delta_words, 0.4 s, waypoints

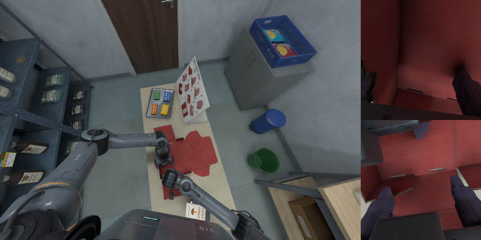R -50 841 -54, -1 100 0, 98 1 21, 80. L -108 895 11, -3 93 -36, 97 11 20, 93. Base. Head 9 69. Camera 919, 0 93 36, 100 0 0

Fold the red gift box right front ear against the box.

R right 67 up 15 away 7 tipright 1 close 1 L right 1 down 7 tipleft 2 open 1 B500500500 E500500
